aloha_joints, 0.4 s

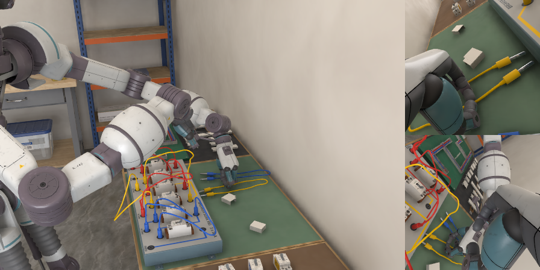R joints 66 23 -60 100 82 -65 -60, 627 144 251, 37 25 -89, -43 90 8, 12, tips 24 35 134, 26 81 135, 9 54 93. L joints 53 52 -62 80 92 -46 -42, 707 308 -1, 2 -3 -100, -60 80 -4, 0, tips 25 -49 134, 28 -65 136, 9 -55 79. Torso joints 569. Base. Camera 1005 -1167 843, -24 89 -38, 97 24 -4
[0.932, 0.906, -1.087, 1.402, 1.602, -0.797, -0.724, 0.00, 0.025, -0.049, 0.134, 0.028, -0.065, 0.136, 0.009, -0.055, 0.079, 1.155, 0.410, -1.042, 1.743, 1.439, -1.135, -1.051, 0.10, 0.024, 0.035, 0.134, 0.026, 0.081, 0.135, 0.009, 0.054, 0.093, 0.569, 0.000, 0.000, 0.000]

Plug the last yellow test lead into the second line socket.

[0.956, 0.934, -1.075, 1.456, 1.588, -0.829, -0.674, 0.00, 0.028, -0.072, 0.119, 0.033, -0.044, 0.120, 0.009, -0.055, 0.079, 1.155, 0.411, -1.042, 1.745, 1.439, -1.135, -1.050, 0.10, 0.024, 0.035, 0.134, 0.026, 0.080, 0.136, 0.009, 0.054, 0.093, 0.569, 0.000, 0.000, 0.000]
